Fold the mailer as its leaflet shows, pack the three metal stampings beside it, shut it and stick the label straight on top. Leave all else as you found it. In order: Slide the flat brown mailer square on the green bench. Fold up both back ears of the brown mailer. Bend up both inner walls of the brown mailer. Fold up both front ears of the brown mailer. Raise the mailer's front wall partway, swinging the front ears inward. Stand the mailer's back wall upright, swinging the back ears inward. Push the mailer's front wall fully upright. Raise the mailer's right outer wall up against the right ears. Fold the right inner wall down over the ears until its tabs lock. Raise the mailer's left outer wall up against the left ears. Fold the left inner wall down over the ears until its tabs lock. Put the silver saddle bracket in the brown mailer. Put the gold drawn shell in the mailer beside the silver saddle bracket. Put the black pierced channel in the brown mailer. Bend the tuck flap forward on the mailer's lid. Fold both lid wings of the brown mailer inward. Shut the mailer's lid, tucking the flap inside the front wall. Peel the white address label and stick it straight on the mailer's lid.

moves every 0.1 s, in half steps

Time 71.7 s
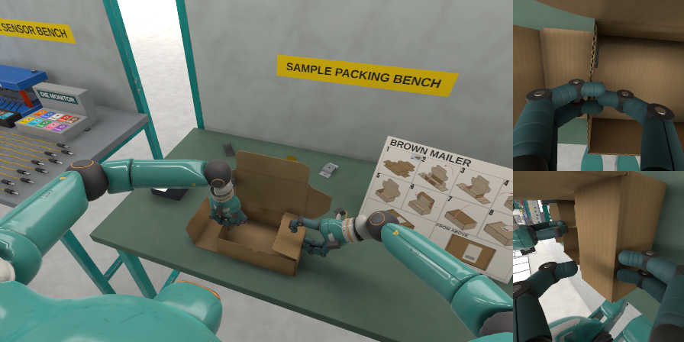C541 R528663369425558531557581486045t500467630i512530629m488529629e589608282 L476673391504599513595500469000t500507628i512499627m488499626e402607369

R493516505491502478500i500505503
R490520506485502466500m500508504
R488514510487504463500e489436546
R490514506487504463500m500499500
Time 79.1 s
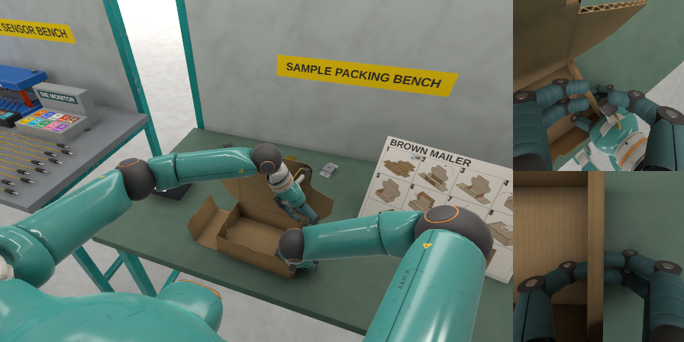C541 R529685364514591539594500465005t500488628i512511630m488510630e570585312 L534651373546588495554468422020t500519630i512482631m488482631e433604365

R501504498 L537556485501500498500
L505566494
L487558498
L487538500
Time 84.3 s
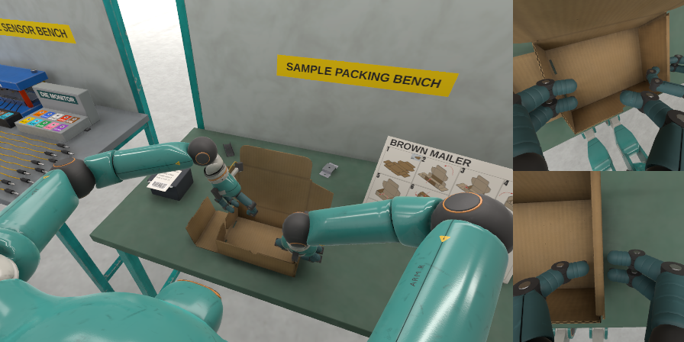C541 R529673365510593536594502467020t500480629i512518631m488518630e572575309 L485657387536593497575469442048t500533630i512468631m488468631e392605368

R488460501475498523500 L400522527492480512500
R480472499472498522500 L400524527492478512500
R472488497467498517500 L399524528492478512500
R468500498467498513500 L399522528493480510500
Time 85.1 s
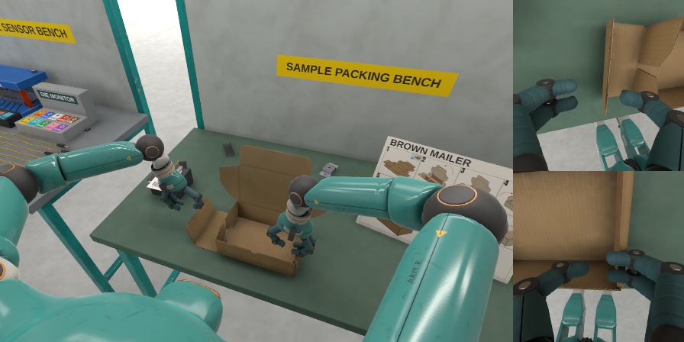C541 R521668364491599505594510466019t500480629i512516629m488517628e569575312 L442665399529595493589470466048t500533630i512468631m488468631e365603359

R500538496i500502502 L439552524489500495500
Rm500503504 L474580512493500496500
Ri500504505m500504506 L497568505
Rm500504507 L500528504
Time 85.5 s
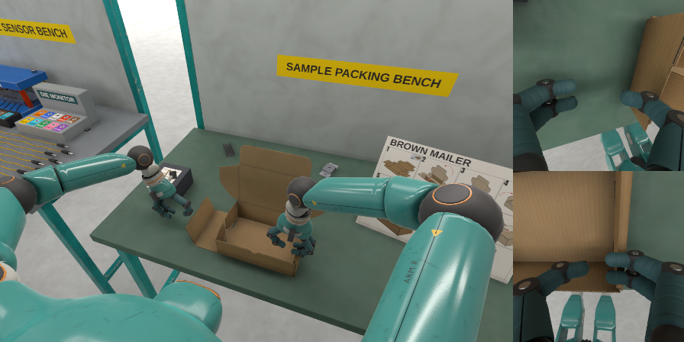C541 R521669364493600505594509466018t500480629i512515627m488516626e568575312 L434677402532594487588465468048t500533630i512468631m488468631e365609357

Ri500505507m500505508
Ri500506507m500505508 L501498503
Ri500506507m500506508
Ri500506507m500506508
Ri500507508m500506509 L502498505
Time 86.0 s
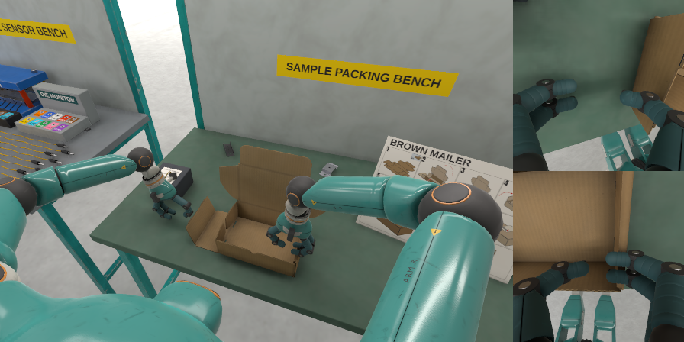C541 R521668364493600505594508466019t500480629i512516628m488516628e568574312 L433679402532594487588466468048t500533630i512468631m488468631e364609357

R500536496m500507509 L503496508
Ri500507507m500507509 L505496507
hold
Ri500508506m500507508
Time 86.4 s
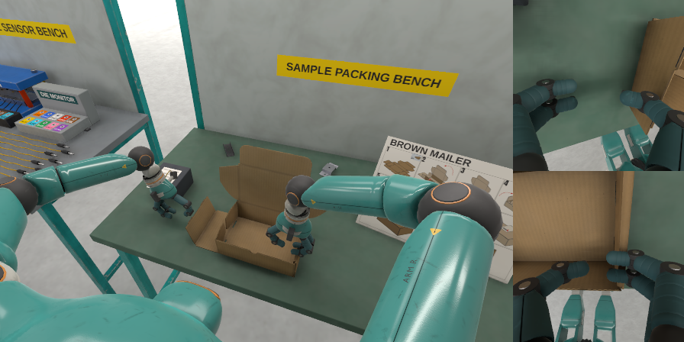C541 R521668364493600505594508466019t500480629i512517631m488517630e568574313 L434678402532594487588466468048t500533630i512468631m488468631e365609357

hold
Ri500508506m500507508
R502534496m500508508
R502530496
R503530495
hold
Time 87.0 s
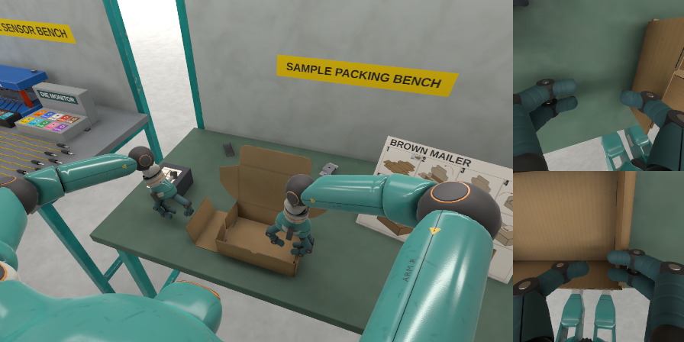C541 R520668364493600505594508466021t500480629i512518632m488518632e568574313 L434678403532594488588466468048t500533630i512468631m488468631e365609357

Ri500507504 L501500503
Ri500507503m500506505
Ri500506503 L504502502
L525502494
Ri500506502 L553504484
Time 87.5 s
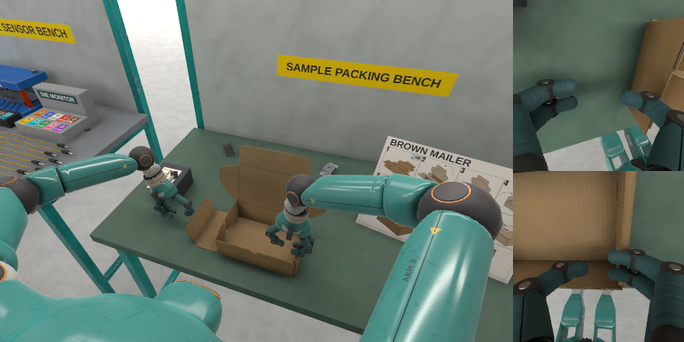C541 R520667364493600505594509466021t500480629i512519632m488519632e568574313 L436678402532594488588466468048t500533630i512468631m488468631e365609358

Rm500506504 L569504478
Rm500505504 L569504478
Ri500506502 L563508480
Ri500505502 L555514483
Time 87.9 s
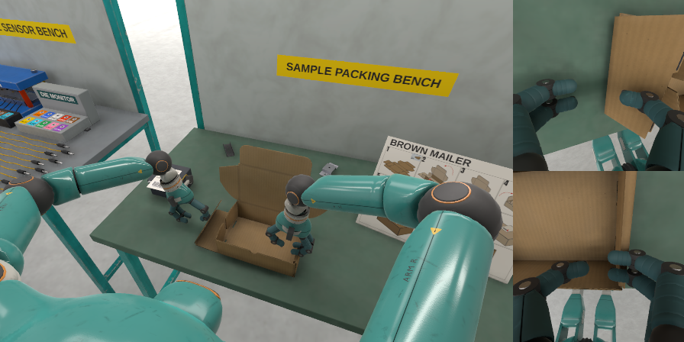C541 R520668364492600505594509466021t500480629i512519631m488519631e568574313 L449679397532594488588466468048t500533630i512468631m488468631e372612360

L547522485
L537530487
Rm500505505 L529528492
L523520494
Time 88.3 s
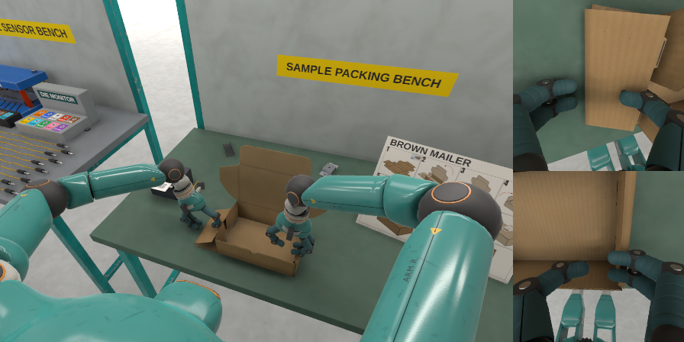C541 R520668364492600505594509467021t500480629i512518631m488518631e568574313 L457683394532594488588466468048t500533629i512468631m488468631e378615362

L521512495
L521506495
L516504495
Ri500505502
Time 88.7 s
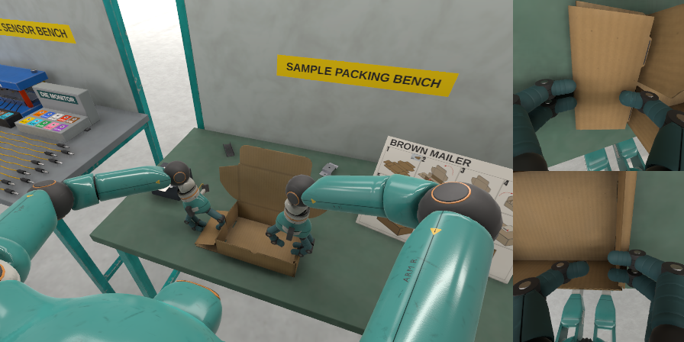C541 R520668364492600505594509467021t500480629i512519631m488518631e568574312 L460685393532594488589466468049t500533629i512467631m488466631e380616362

L508504497m500502500
Ri500504502m500504505 Li500502500
L507502499499500497500m500503500
L507490499496500489500t500501501i500503500
L507476499493500479500m500504500
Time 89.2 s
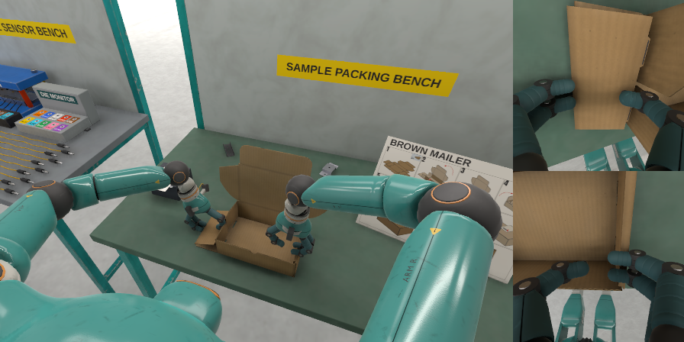C541 R521668364492600504594509467021t500480629i512518630m488518630e568574313 L461684393534593487588464469050t500533629i512466631m488465631e379616362

L505468498490500471500t500501502i500504499
Ri500504503 L505466498487500467500t500501502i500505499m500506499
L510464498486500469500t500501502
Rm500504506 L513460497489500472500i500506499
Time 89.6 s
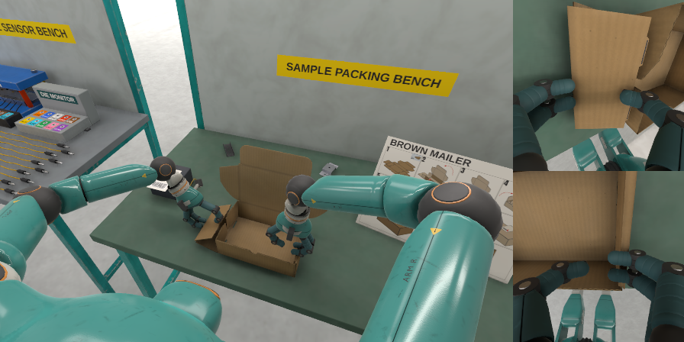C541 R521668364492600505594509466021t500480629i512519630m488519630e568574312 L461676393553583481578444473051t500534631i512466631m488466631e373618359

L518460495492500476500i500506499m500507499
L523464494493500479500i500505499m500506499
L527468491492500480500t500499500
Rm500504506 L531470491493502483500t500499499
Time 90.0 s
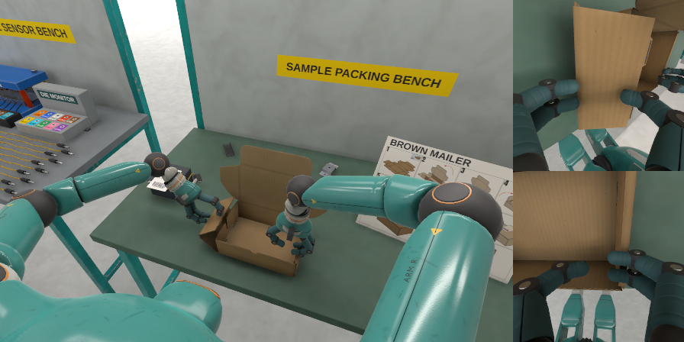C541 R521668364492600505594509466021t500480629i512518631m488518630e568574312 L465668392565572477568431476046t500534632i512471630m488471630e371619357

Ri500503503 L534474490495500484500t500499498i500501500m500501500
L534478490495500487500i500499500
L534484490495500487500m500500501
L537490489495500487500i500498501m500499501
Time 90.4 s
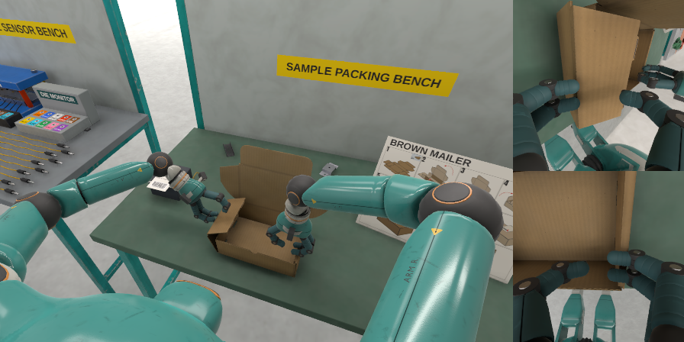C541 R521668364492600505594509466020t500480629i512518631m488518630e568574312 L472663389572565474561424478045t500533630i512471630m488471630e373621357

Ri500504503 L527502491503500486500i500498501m500499501
L516514495509500487500i500498501m500498501
L508518497507500490500i500497501m500497501
Lm500495502
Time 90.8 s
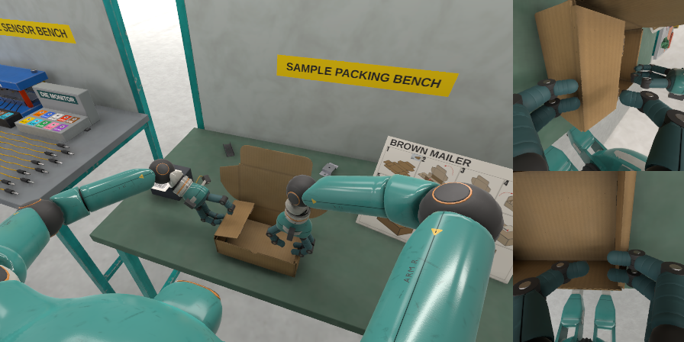C541 R521668364492600505594509466020t500480629i512518631m488518631e568574312 L476664387577559476554419475046t500533630i512469631m488471630e373625355

Li500499500
Lm500495502
L501506503501500503500m500494502
L504510502505498513500
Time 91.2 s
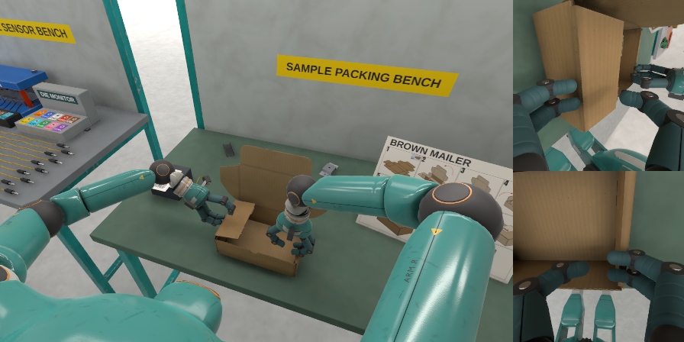C541 R521668364492600505594509466020t500480629i512518631m488518631e568574312 L476664387577559476554419475046t500533630i512468631m488471630e373625355

L509514500511498528500m500493503
L513512500514500536500
L513512500513500537500m500501500
L513514500513498537500m500503499
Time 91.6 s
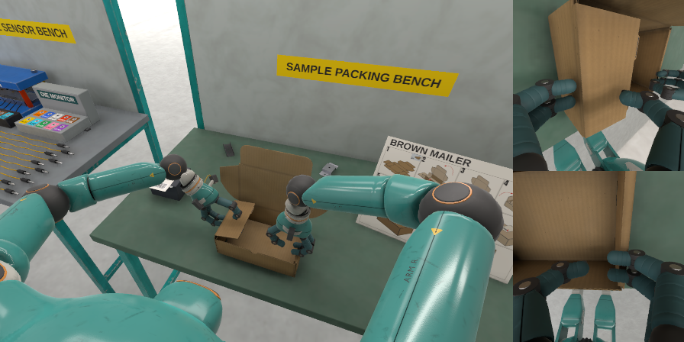C541 R521668364492600505594509466020t500480629i512518631m488518631e568574312 L478667387559579484573439469049t500533630i512467631m488465632e377618360

Ri500504502 L512516499513498537500
Rm500505506 L512516499514498536500i500501500m500502499
L509516500514498536500
L506518501513498537500
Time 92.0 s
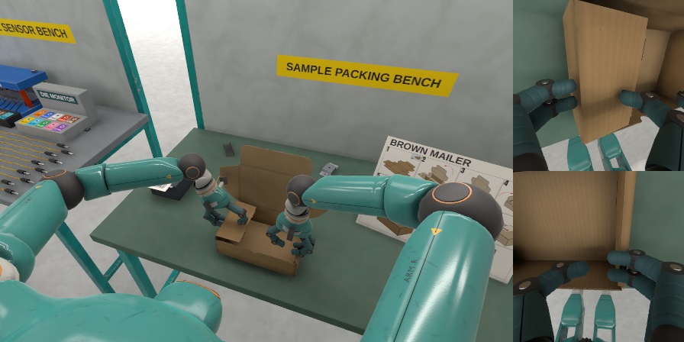C541 R521668364492600505594509466020t500480629i512518631m488518631e568574312 L479670387536593493587464465048t500533630i512468631m488468631e387611366

L506520501513498537500
L506522501513498537500
L504522502513498537500
L504524502514498536500
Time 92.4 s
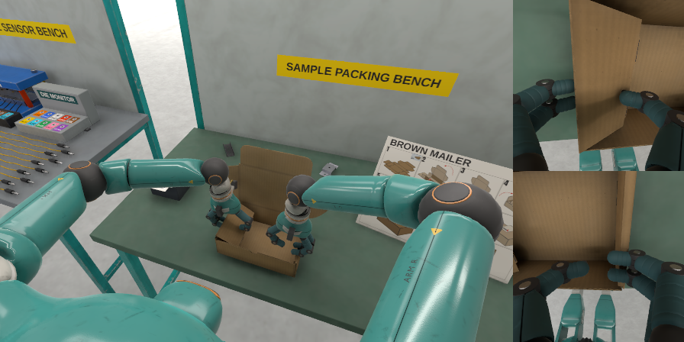C541 R521668364492600504594509466020t500480629i512518631m488518631e568574312 L479674387512599502593489464048t500533630i512468631m488468631e400608369

L502526501514498536500t500501501m500504500
L497524501514498527500m500501500
L496522500513498515500t500493499i500506499m500505499
L492520498513498502500t500485495i500512496m500510496
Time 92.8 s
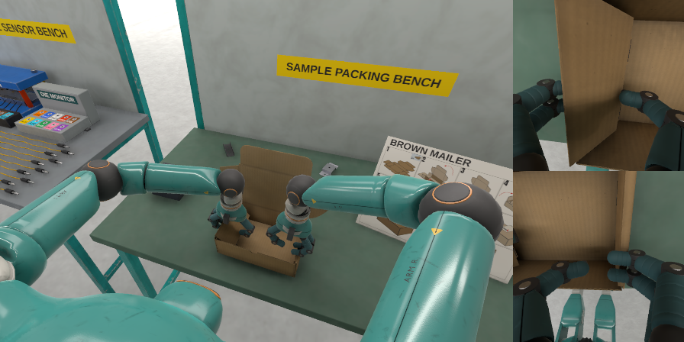C541 R521668364492600504594509466020t500480629i512518631m488518631e568574312 L478679387493599514593511466044t500531630i512470630m488470631e410607369

L491516496512500493500t500480492i500516494m500515494
L491514496512502488500t500486494
L492512494512502488500t500488496i500514496m500514496
L493516492512502488500
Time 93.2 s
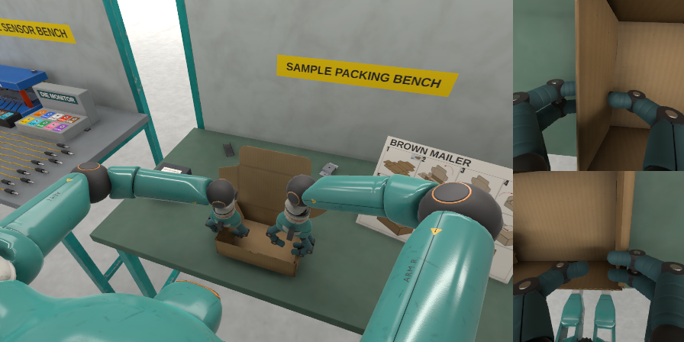C541 R521668364492600504594509466021t500480629i512518631m488518631e568574312 L475681386501597524594507467020t500518626i512480627m488480626e404609369

L493518492511502487500t500490497i500512497m500511498
L494518490511502487500t500490497i500512498m500510499
L492518489512502488500t500491497i500511498m500510499
L492516489515504487500t500491497i500512497m500510498
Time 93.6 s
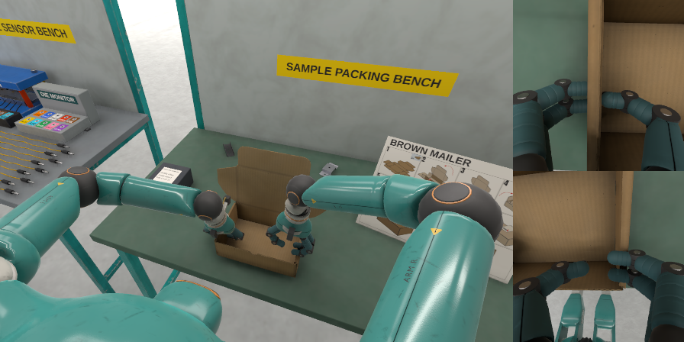C541 R521668364492600504594509466021t500480629i512518631m488519631e568574312 L473683385510594533594502466006t500511625i512486627m488487627e396611368

Rm500504506 L494516490517504488500t500493498i500511497m500509498
L497514492511502492500t500493498i500511497m500509498
Lt500492496i500511495m500510497
Lt500489495i500513495m500511497
Rm500503506 Li500514494m500512496
hold
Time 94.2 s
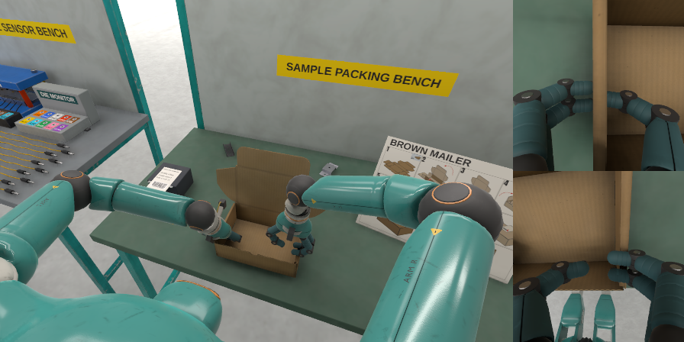C541 R521668364492600504594509467021t500480629i512518631m488519631e568574312 L473683385515591539594500465005t500510626i512488629m488489628e392613366

hold
hold
R501516498 Li500512493m500510495
R500502500 Lt500493497i500509495m500508497
R493480505502498505500i500503502 Lt500495498i500507496m500506498
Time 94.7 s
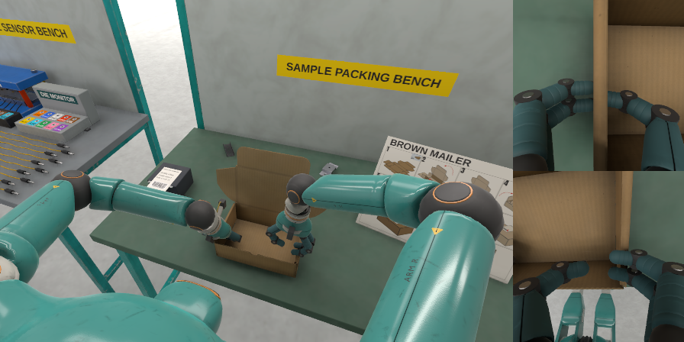C541 R520667364492600504594509467023t500480629i512521632m488520635e568574312 L473683385515591539594500465005t500511627i512488629m488489628e392613366

R484460514505494507500i500499500m500502503 Lt500497499i500506497m500504499
R464456532513484511500i500497498m500498497 L498512499t500498500i500505499m500503500
R445470544515474514500m500497495 Li500504499
R435480550517470515500m500497495 Lt500499501m500502500
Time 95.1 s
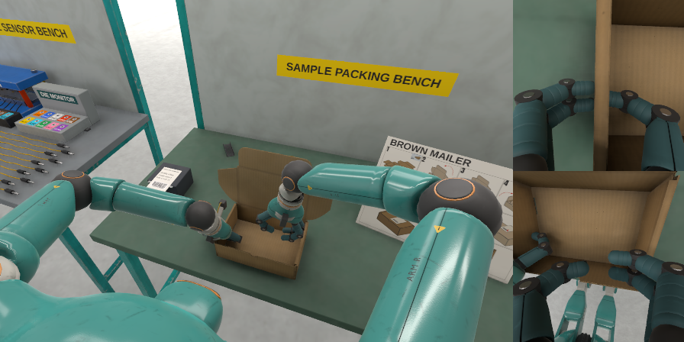C541 R511658372483598511596519482021t500480629i512519631m488519633e567573313 L473684384515591539594500465005t500511627i512489629m488489629e392613366

R435480550520470514500 Li500503499
R435480550520472514500e475510519 L498508499500500500500m500501500
R433480550521472512500 Lt500497500m500502500
R433480550521472512500
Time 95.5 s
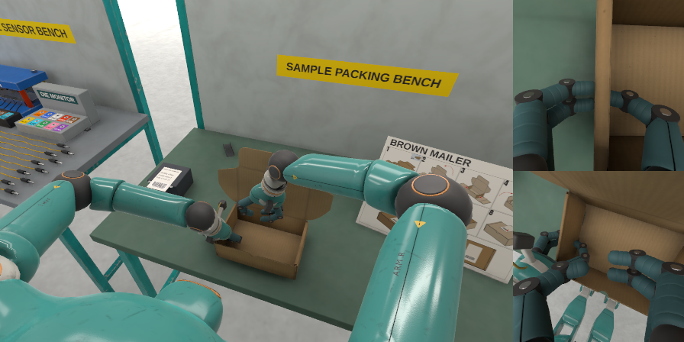C541 R497653383471593520596529506021t500480629i512519631m488518631e562575317 L473684384515591539594500465005t500512629i512489629m488489630e392613366

R433484550522474511500 L497508501t500497499i500503500
R428488547518480509500
R421492543514484507500
R413500542
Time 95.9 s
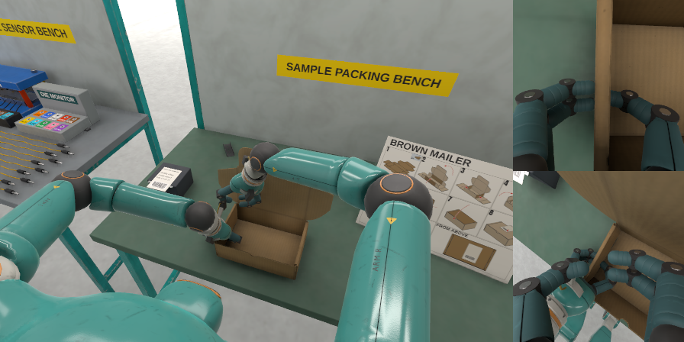C541 R481649393462589527592532523020t500481629i512519631m488518631e553579323 L473684384515591539594499465005t500512629i512489629m488489630e392613366

R413510537504498502500
R431536522t500500501
R462558510
R492566498500500500500
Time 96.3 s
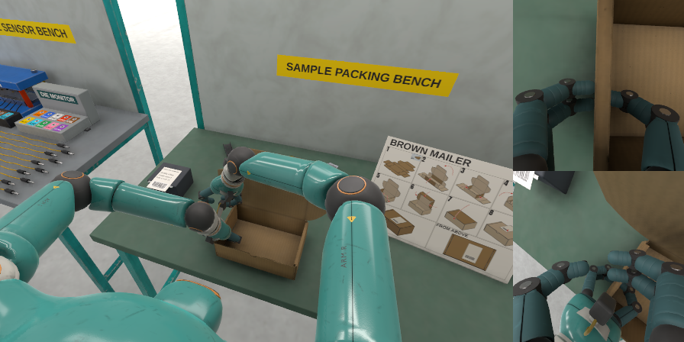C541 R469658397462588527592532524020t500481630i512518631m488518631e540585328 L473684384515591539594499465005t500512629i512489630m488489630e392613366

R509556491
R511534492
hold
hold
hold
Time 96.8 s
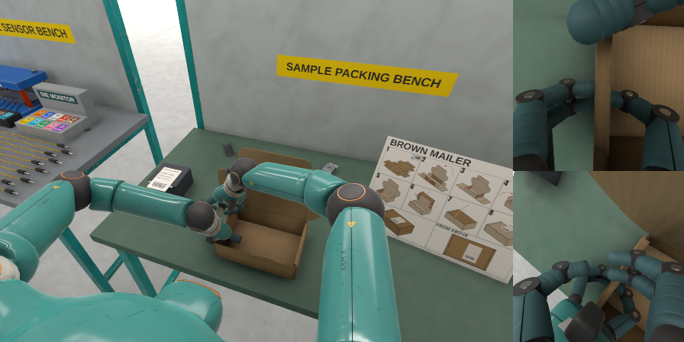C541 R470663396462588527592532524020t500481630i512518631m488518631e540589328 L473684384515591539594500465005t500512629i512489630m488489630e392613366

hold
hold
R501502498
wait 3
R500512500
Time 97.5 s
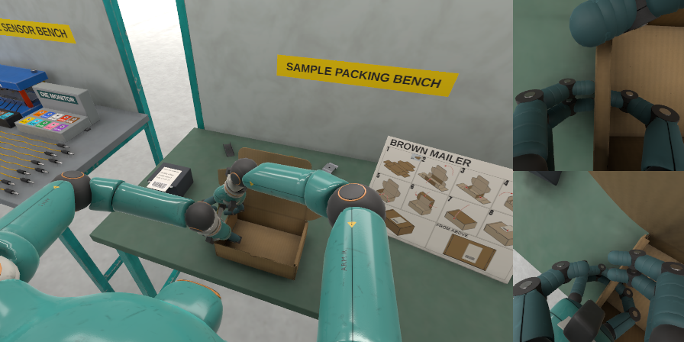C541 R470663396462588527592532524020t500481630i512518631m488518631e541589328 L473684384515591539594500465005t500512629i512489630m488489630e392613366

R503522499
R503526499
R501532498
R500538496m500505504
